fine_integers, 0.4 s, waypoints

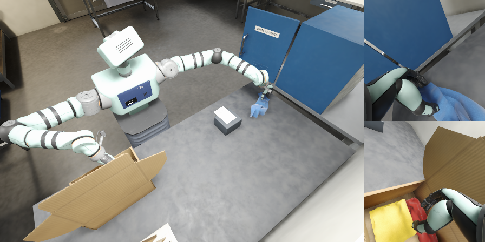R 419 -252 176, -17 -4 -99, 90 39 -17, 35, tips 13 16 104, 18 63 105, 3 64 105. L 451 706 68, 11 -4 -99, 7 -100 5, 49, tips 13 -8 104, 18 -70 105, 3 -70 105. Base. Camera 884 -138 925, -54 28 -79, 54 84 -7
41877,-25170,17647,-16574,-25248,1952,3487,1284,1572,10419,1768,6270,10537,314,6368,10485,45130,70571,6802,30865,1121,1640,4905,1301,-841,10414,1799,-6999,10516,324,-7015,10516,0,0,0

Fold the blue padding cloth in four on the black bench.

41883,-25168,17644,-16573,-25246,1947,3532,1300,1515,10452,1765,6310,10584,335,6379,10489,45642,70212,1957,31000,2246,860,5378,1291,-516,10416,1803,-7342,10517,321,-7355,10514,-1,-20,0
